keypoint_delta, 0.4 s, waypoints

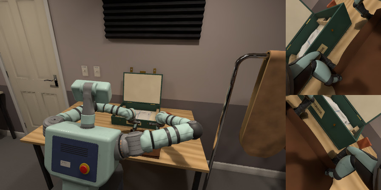R 127 689 897, -1 98 -19, 4 19 98, 5, tips 13 20 104, 17 37 104, 6 38 105. L -57 688 933, -6 98 -18, -32 -19 -93, 8, tips 12 -19 105, 17 -40 105, 3 -39 106. Base. Camera 703, 0 37 93, 100 -1 0

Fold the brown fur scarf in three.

R500499499501501506501499496t502523493i498489494m498493496 L499499499504501509499498495t503474492i498513493m502508495 B500500500
